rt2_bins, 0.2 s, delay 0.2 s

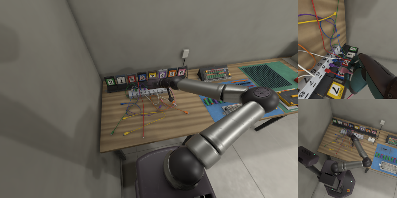R 606 5 150, 79 -3 -61, 0 100 -4, 4, tips 18 34 106, 19 60 108, 7 46 62, -10 44 56, -22 42 51. Base. Camera 15 138 762, 60 -12 -79, -19 -98 0

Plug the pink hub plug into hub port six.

0 142 122 111 130 116 132 255 128 128 128 128 128 128 128 128 128 128 128 128 128 128 128 128 128 128
